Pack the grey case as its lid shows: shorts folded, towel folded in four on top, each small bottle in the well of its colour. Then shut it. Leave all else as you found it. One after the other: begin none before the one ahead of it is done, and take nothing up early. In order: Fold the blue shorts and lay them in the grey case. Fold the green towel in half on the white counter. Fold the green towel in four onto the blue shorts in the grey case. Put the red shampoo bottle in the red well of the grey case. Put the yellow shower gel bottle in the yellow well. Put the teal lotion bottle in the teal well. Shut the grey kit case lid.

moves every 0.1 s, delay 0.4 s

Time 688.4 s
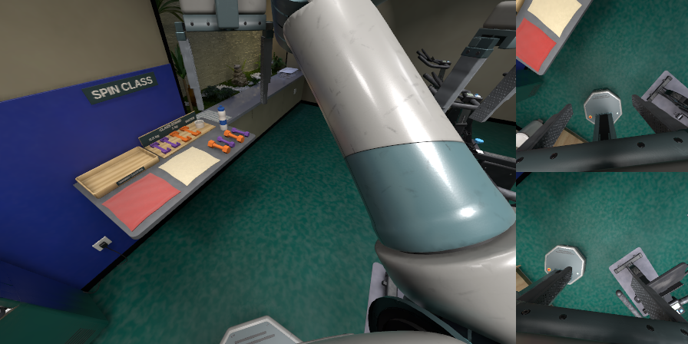C543 R599543331500600500597500524128e519497332 L486539345500600500597500524128e418488305 E486543

B555498441
B552498443
B549498446
B546499449
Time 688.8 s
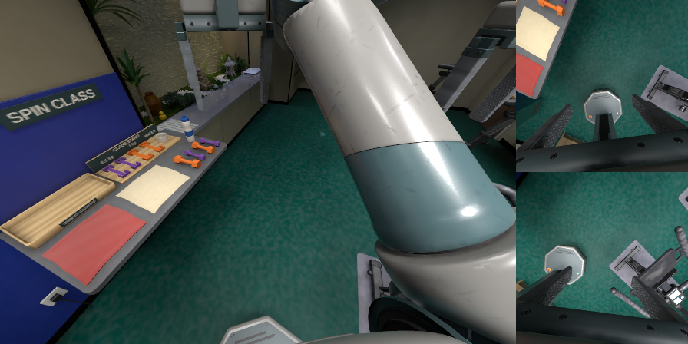C543 R599543330500600500597500524128e519497331 L486539345500600500597500524128e418488304 E486543

B543499453
B540499457
B536499461
B532499466
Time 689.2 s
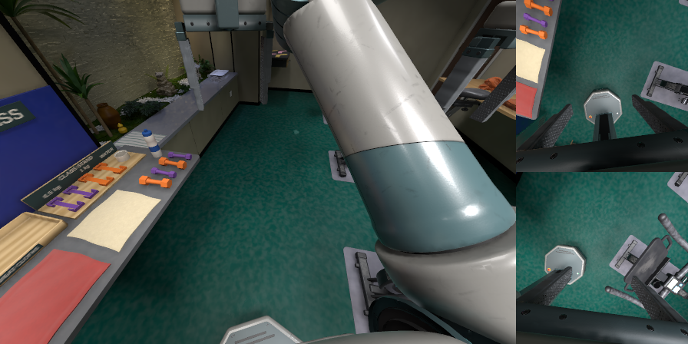C543 R599543330500600500597500524128e519497330 L486539345500600500597500524128e418488303 E486543

B527500470
B523500475
B518500480
B513500486
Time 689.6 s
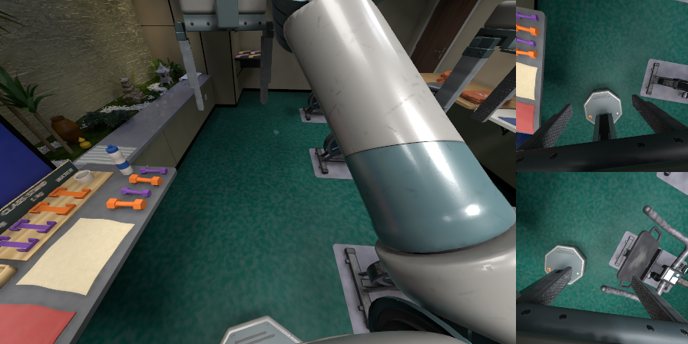C543 R599543330500600500597500524128e518497330 L486539345500600500597500524128e417488301 E486543

B508500491
hold
B503500499
B505500499
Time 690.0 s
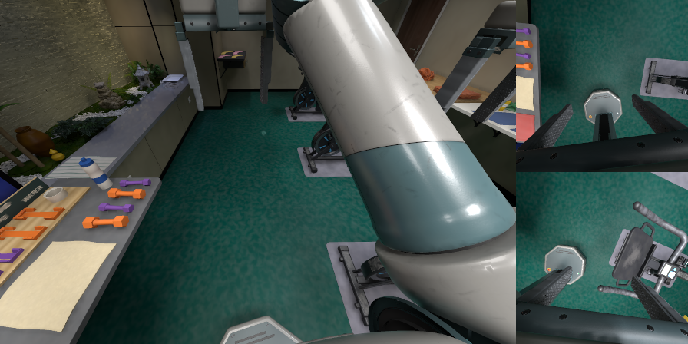C543 R599543330500600500597500524128e518497329 L486539345500600500597500524128e417488300 E486543

B509500497
B513500496
B517500495
B521500493
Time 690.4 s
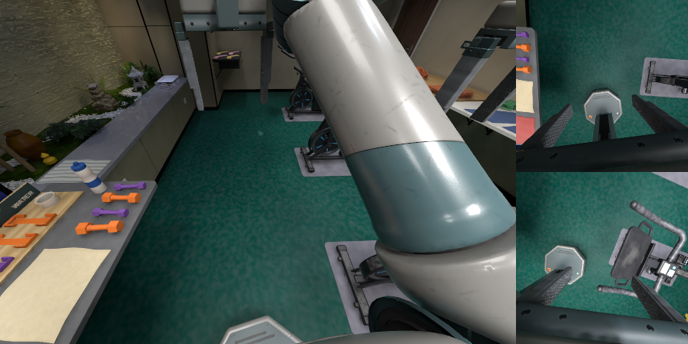C543 R599543330500600500597500524128e517497330 L486539345500600500597500524128e416488300 E486543

B524500492
B527500491
B531500490
B534500489
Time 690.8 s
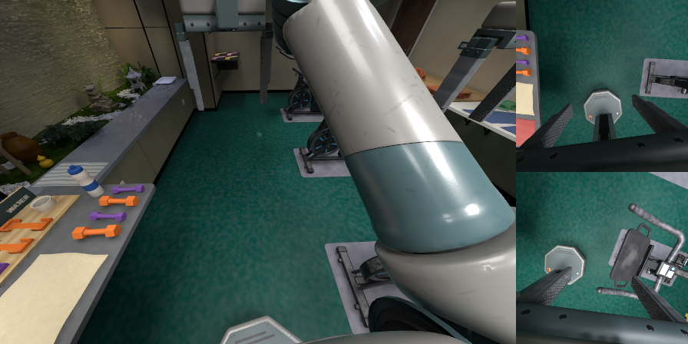C543 R599543331500600500597500524128e517497331 L486539346500600500597500524128e416488301 E486543

B538500488
B541500487
B544499486
B546499485
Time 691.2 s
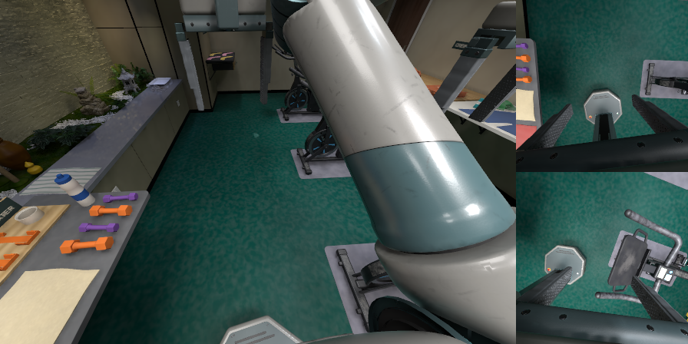C543 R599543331500600500597500524128e517497332 L486539346500600500597500524128e416488302 E486543

B548499485
B551500484
B553500483
B555500482
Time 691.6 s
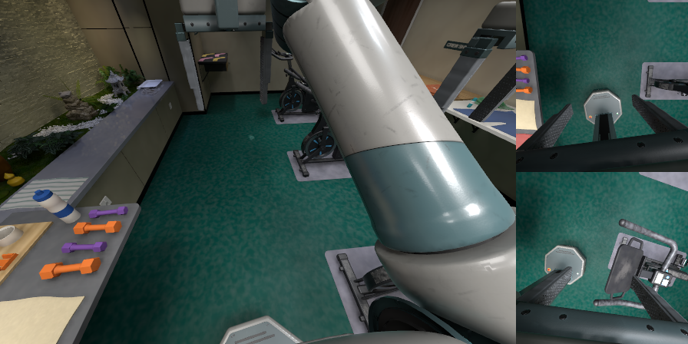C543 R599543331500600500597500524128e517497332 L486539346500600500597500524128e417488303 E486543

B556499482
B558499482
B559499481
B560499480
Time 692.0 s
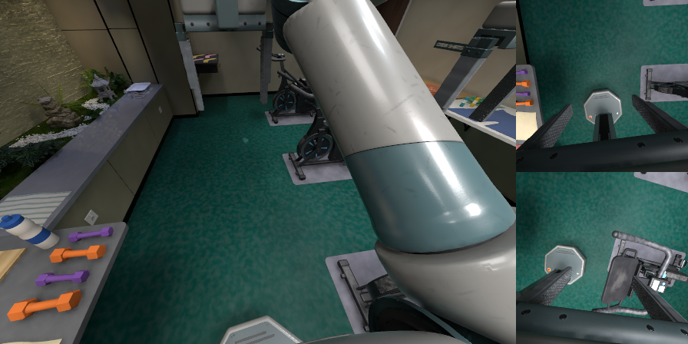C543 R599543331500600500597500524128e517497332 L486539346500600500597500524128e416488303 E486543

B560499480
B561499481
B561499481
B561499480
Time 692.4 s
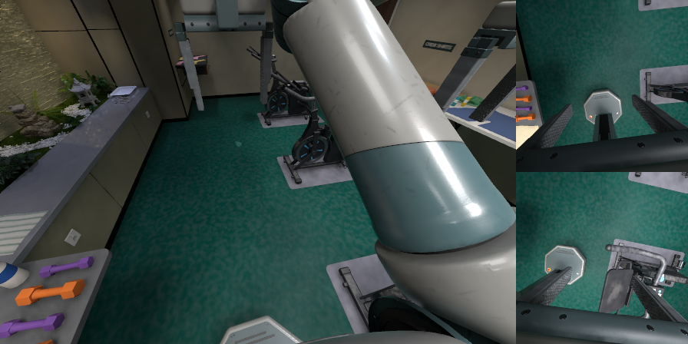C543 R599543331500600500597500524128e517497332 L486539346500600500597500524128e416488303 E486543

B561499480
B561499481
B560499481
B558500481
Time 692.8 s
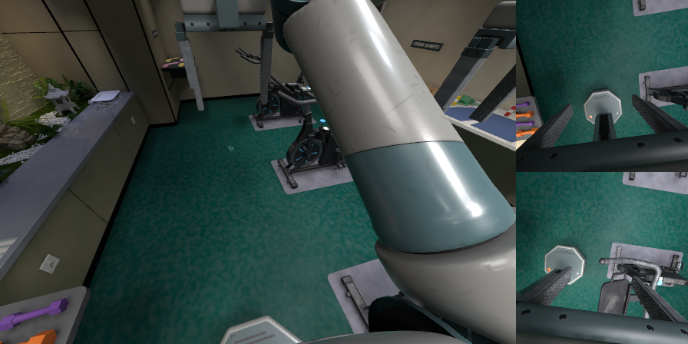C543 R599543331500600500597500524128e517497332 L486539346500600500597500524128e417488303 E486543

B557500481
B555499482
B554499483
B552499484
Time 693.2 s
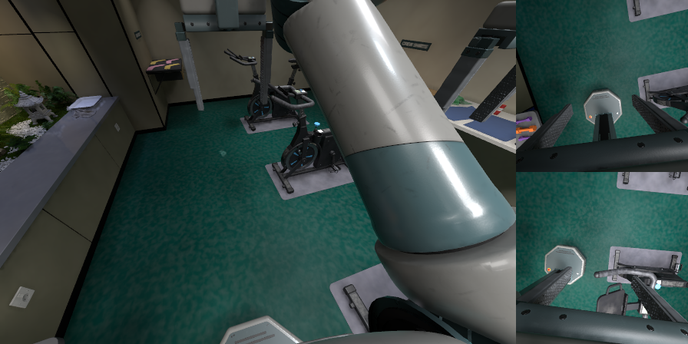C543 R599543331500600500597500524128e517497332 L486539345500600500597500524128e416488303 E486543

B550500484
B547500485
B544500486
B542499487
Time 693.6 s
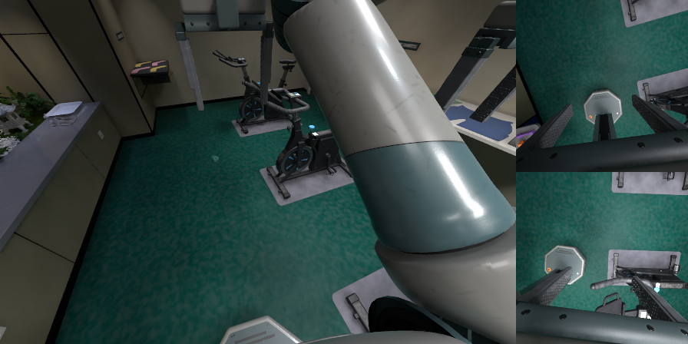C543 R599543330500600500597500524128e517497331 L486539345500600500597500524128e416488303 E486543

B539499487
B536500488
B532500489
B529500491
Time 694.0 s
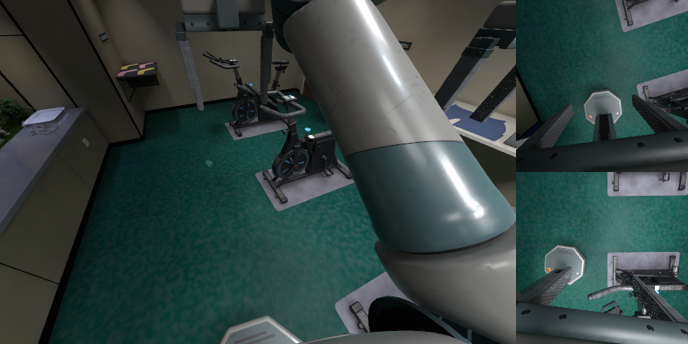C543 R599543330500600500597500524128e517497331 L486539345500600500597500524128e417488302 E486543

B526500492
B522500493
B518500494
B515500495
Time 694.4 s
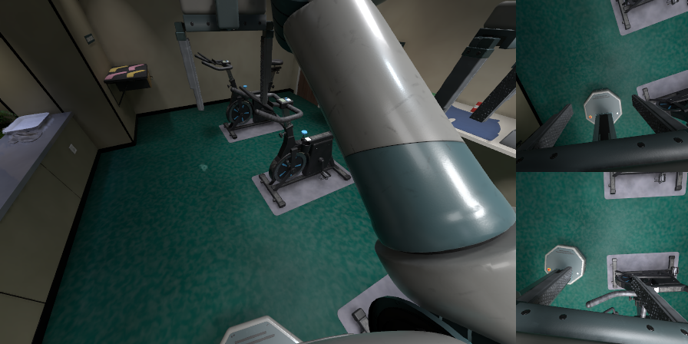C543 R599543330500600500597500524128e517497330 L486539345500600500597500524128e416488301 E486543

B511500496
B507500498
hold
B503500498
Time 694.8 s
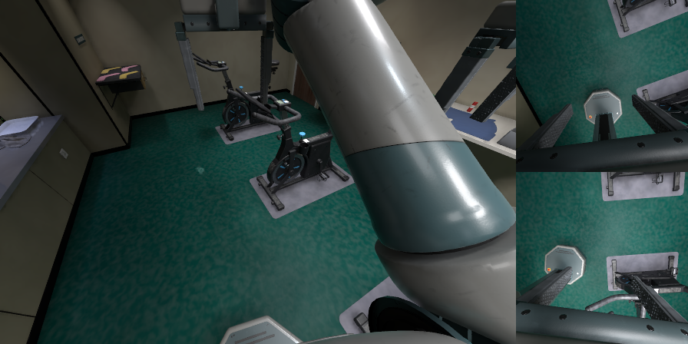C543 R599543330500600500597500524128e517497329 L486539345500600500597500524128e417488300 E486543

B505500495
B509500491
B513500487
B517499483
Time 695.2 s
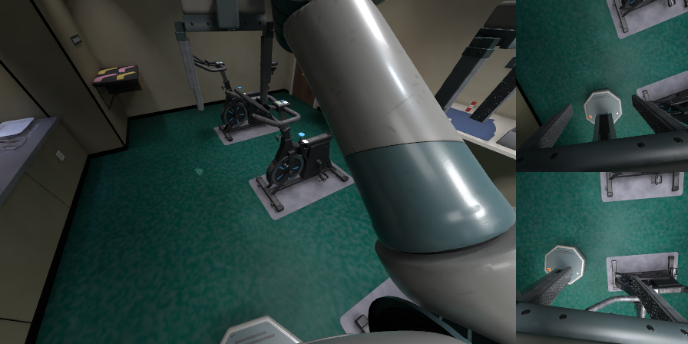C543 R599543330500600500597500524128e517497328 L486539345500600500597500524128e416488299 E486543

B521499479
B525499475
B528499471
B531499468
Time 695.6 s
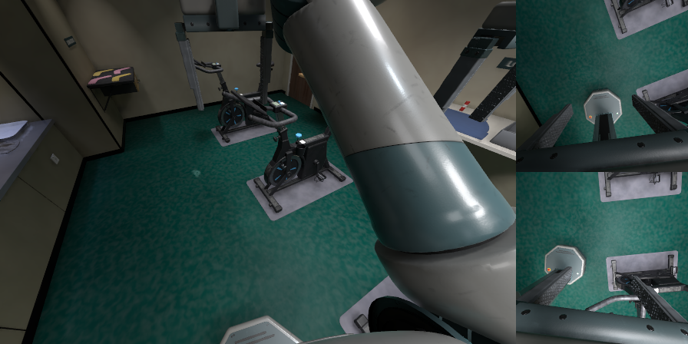C543 R599543331500600500597500524128e518497331 L486539346500600500597500524128e417488302 E486543

B535498464
B539498461
B542498458
B544498455
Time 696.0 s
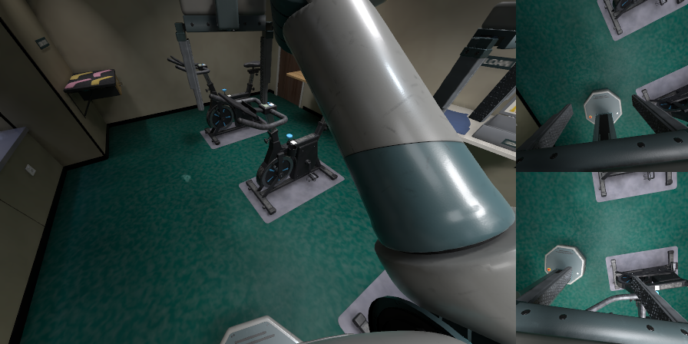C543 R599543331500600500597500524128e518497331 L486539346500600500597500524128e417488303 E486543

B547497452
B550497450
B552497448
B554497445
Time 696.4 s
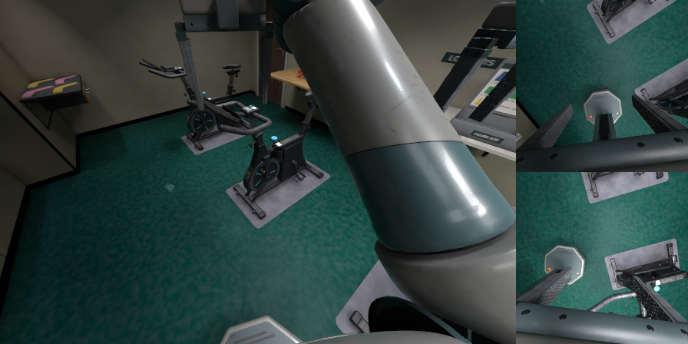C543 R599543331500600500597500524128e519497331 L486539346500600500597500524128e418488304 E486543

B556496443
B557496442
B558496441
B559496440
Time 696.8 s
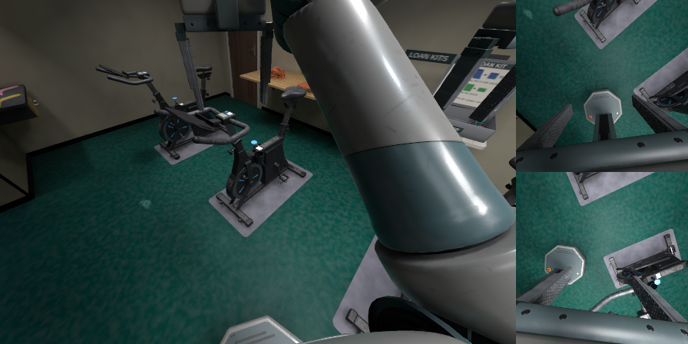C543 R599543331500600500597500524128e519497332 L486539346500600500597500524128e418488304 E486543

B561496439
B561496438
B561496438
B561496438
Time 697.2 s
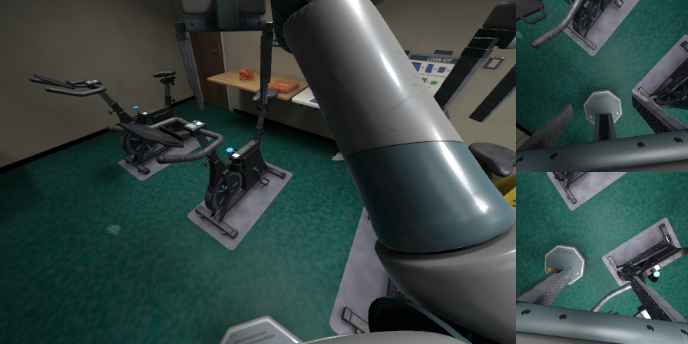C543 R599543331500600500597500524128e519497332 L486539346500600500597500524128e418488304 E486543

B561496439
B560496439
B559496440
B558496441
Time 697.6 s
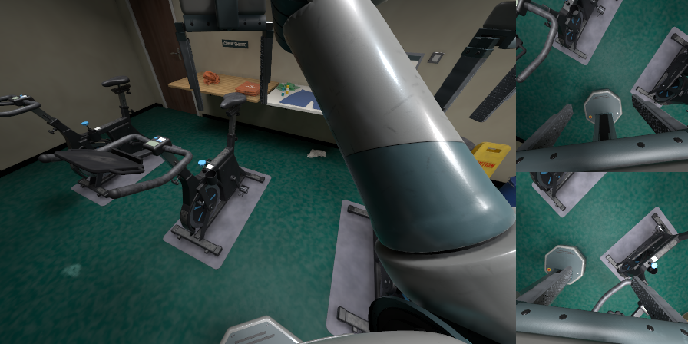C543 R599543331500600500597500524128e519497332 L486539346500600500597500524128e418488304 E486543

B557496443
B555496444
B553497446
B551497448
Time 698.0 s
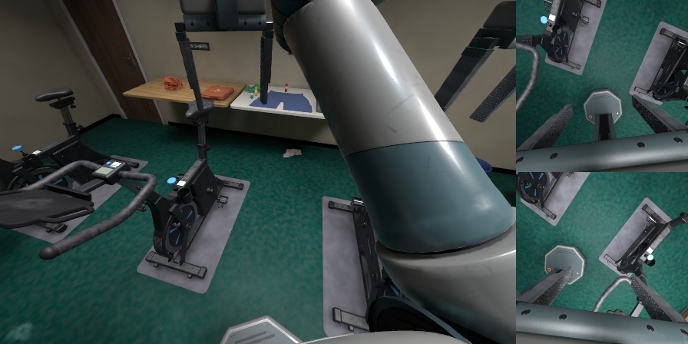C543 R599543330500600500597500524128e519497331 L486539345500600500597500524128e418488304 E486543

B549497450
B546497453
B543498456
B541498459
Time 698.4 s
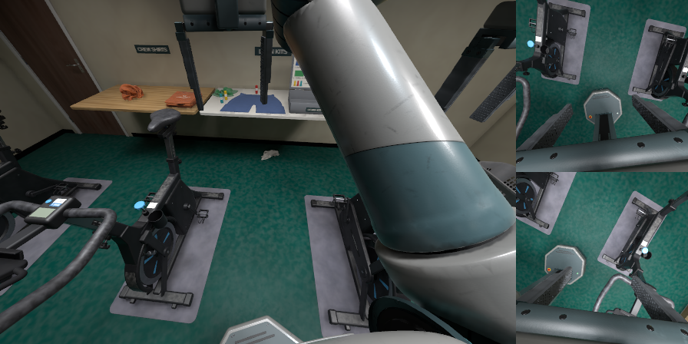C543 R599543330500600500597500524128e519497331 L486539345500600500597500524128e418488303 E486543

B538498462
B534498466
B530499469
B527499472
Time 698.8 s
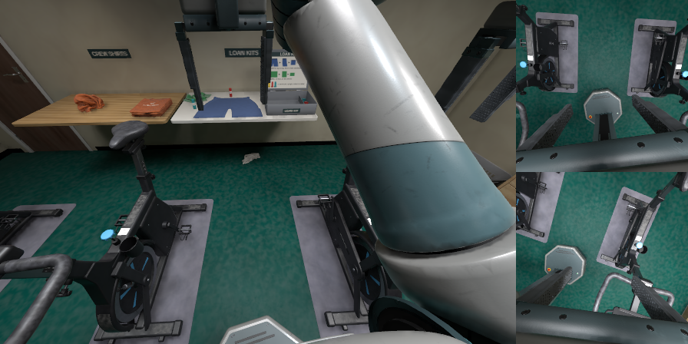C543 R599543330500600500597500524128e518497330 L486539345500600500597500524128e417488302 E486543

B523499476
B520499481
B516500484
B512500488
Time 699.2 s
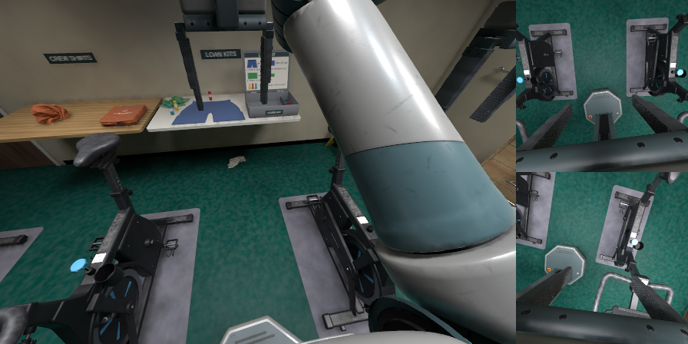C544 R599543330500600500597500524128e518497330 L486539345500600500597500524128e417488301 E486543

B507500492
hold
B503500499
B507500500
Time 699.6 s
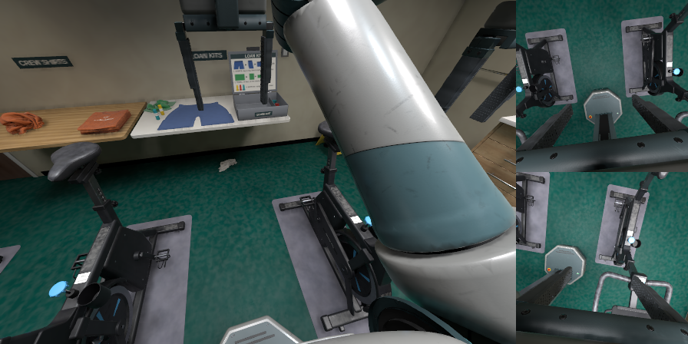C543 R599543330500600500597500524128e517497329 L486539345500600500597500524128e417488300 E486543

B513500500
B519500500
B525500500
B531500500
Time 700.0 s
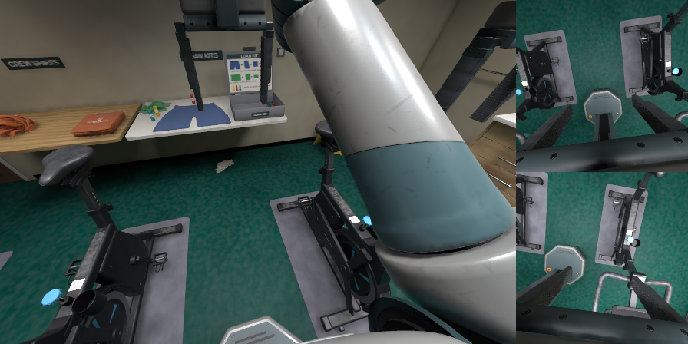C543 R599542330500600500597500524128e517497330 L486539345500600500597500524128e416488300 E486543

B536500500
B541500500
B545500500
B548500501
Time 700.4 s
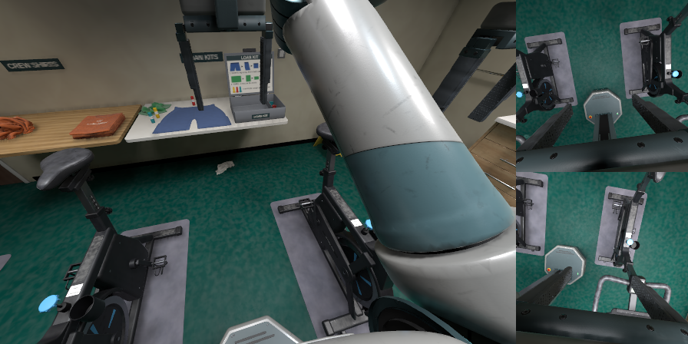C543 R598543331500600500597500524128e516497331 L486539346500600500597500524128e416489302 E486543

B551500501
B554500500
B557500500
B558500500
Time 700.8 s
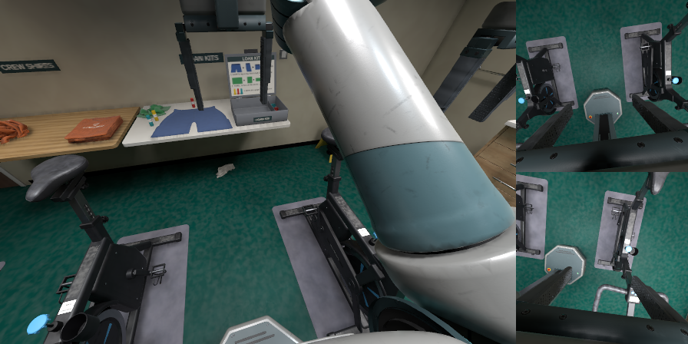C543 R599543331500600500597500524128e516497332 L486539346500600500597500524128e416488303 E486543

B558500500
B558500500
B558500500
B556500500
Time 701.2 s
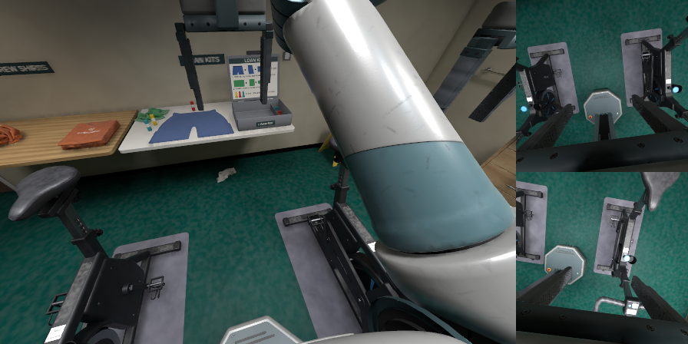C543 R599543331500600500597500524128e516497332 L486539346500600500597500524128e416488303 E486543

B554500500
B552500500
B549500500
B545500500
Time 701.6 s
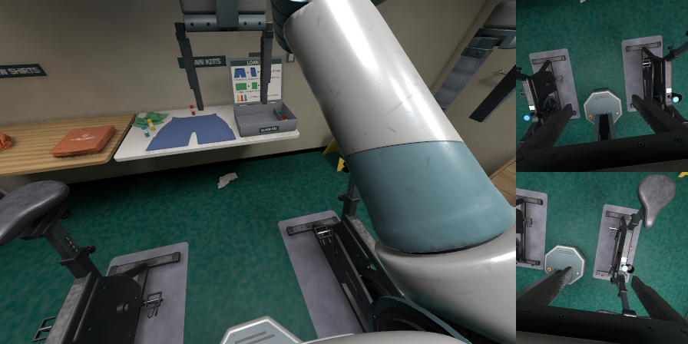C543 R599543331500600500597500524128e516497332 L486539345500600500597500524128e416488302 E486543

B541500500
B536500500
B530500501
B525500501
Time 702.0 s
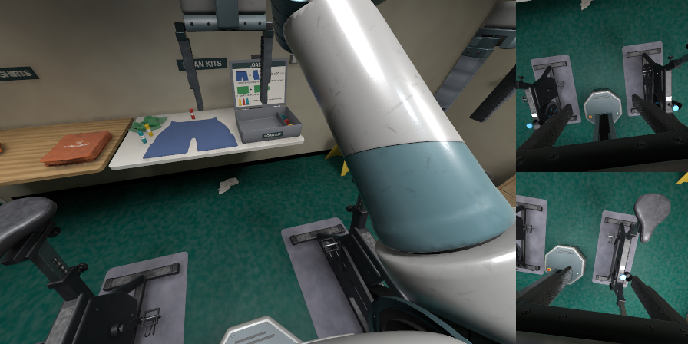C543 R599543330500600500597500524128e517497331 L486539345500600500597500524128e416488301 E486543

B520500500
B514500499
B507500500
hold
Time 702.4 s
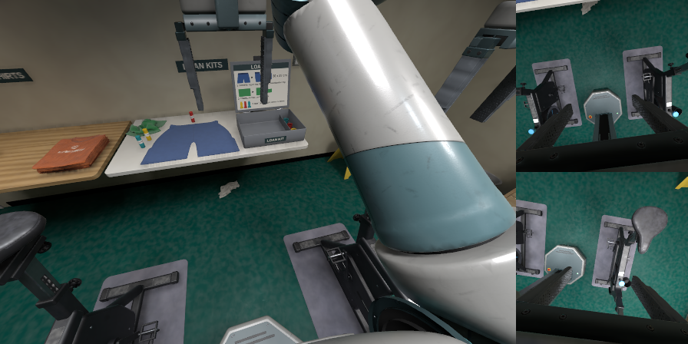C544 R599543330500600500597500524128e517497329 L486539345500600500597500524128e416488300 E486543

hold
hold
hold
hold
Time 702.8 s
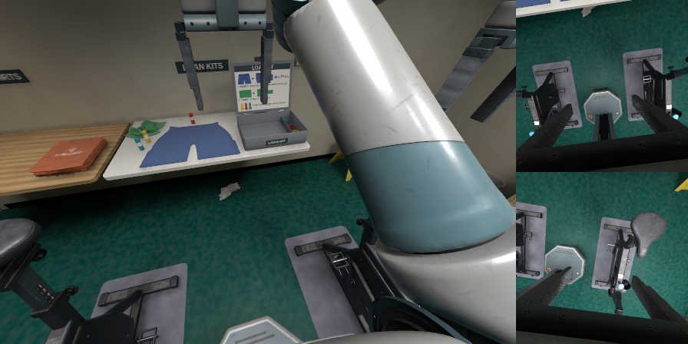C544 R599543330500600500597500524128e517497328 L486539345500600500597500524128e417488299 E486543

L499500500 E502500
E518497
E545493
E570490
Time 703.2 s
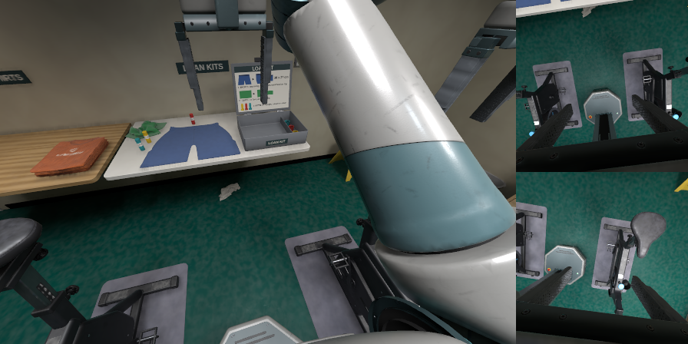C543 R599543331500600500597500524128e517497329 L486539346500600500597500524128e416488300 E486543

E577489
E561491
R499499499
hold
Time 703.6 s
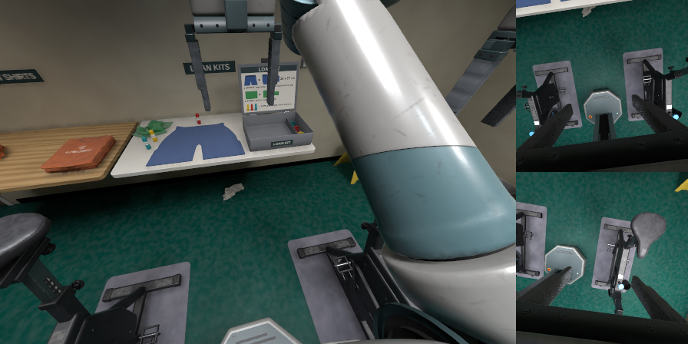C543 R608543321500600500599500515128e526497327 L497540346500600500599500515128e423488307 E491542

hold
hold
hold
hold
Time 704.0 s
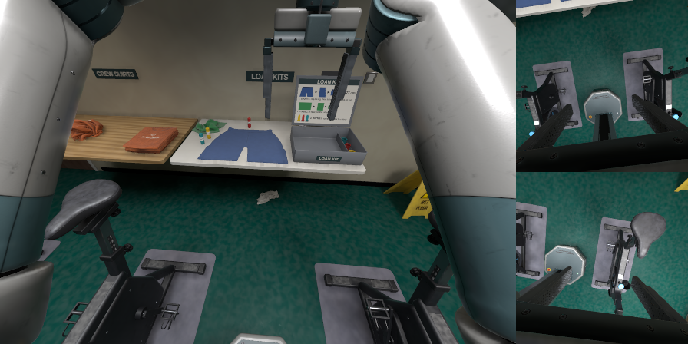C541 R627544292500600500600500491128e549498317 L525540343500600500600500491128e444489322 E505540

hold
B502500500
B505500500
B510501500
B515501500
B521501500
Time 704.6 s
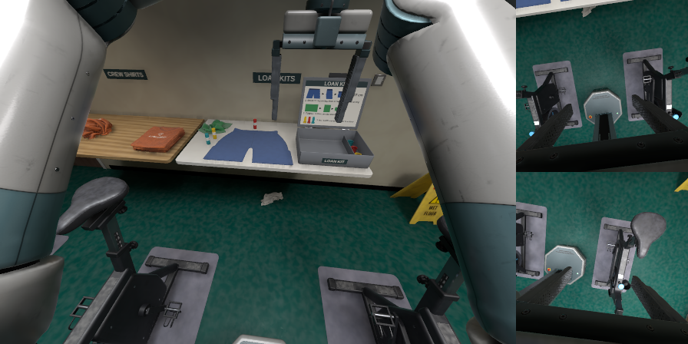C540 R627544290500600500599500490128e550498317 L527540342500600500599500490128e445489323 E506540

B526501500
B530501499
B534501499
B538502500
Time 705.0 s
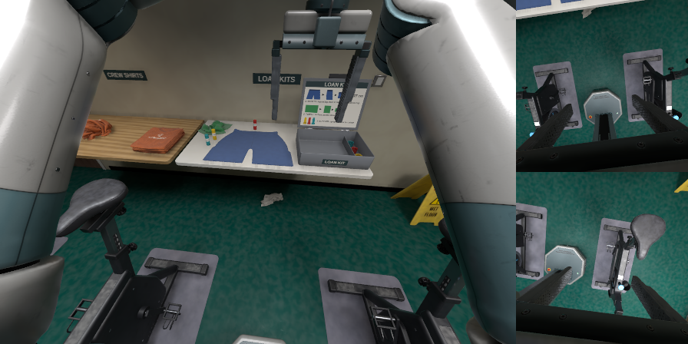C540 R627544291500600500599500490128e550498319 L527540343500600500599500490128e446489325 E506540

B542502500
B546502500
B549502499
B552502499
